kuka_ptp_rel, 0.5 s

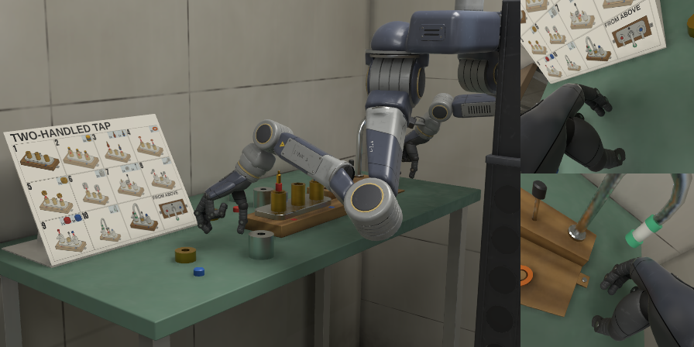R joints 104 71 -107 115 46 -51 32, 394 -388 48, 0 0 -100, 99 -16 0, 40, tips 15 19 125, 24 74 126, 7 74 126, -10 40 66, -22 39 59. L joints 106 43 -95 118 23 -77 37, 389 400 46, 0 0 -100, -86 -51 0, 59, tips 15 -10 124, 24 -83 125, 7 -84 125, -10 -40 66, -22 -39 59. Torso joints 573. Base. Camera -680 1492 487, 65 -73 -20, -75 -66 0

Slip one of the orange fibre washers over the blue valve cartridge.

R: PTP_REL {A1 -0.41, A2 -0.11, A3 0.14, A4 0.37, A5 -0.68, A6 -0.76, A7 0.73}
R: GRIP(39.7)
L: PTP_REL {A1 0.13, A2 0.05, A3 0.06, A4 -0.20, A5 0.24, A6 0.23, A7 -0.20}
L: GRIP(58.5)
SET_base({forward -0.1, left 73.2, turn_left -0.01})
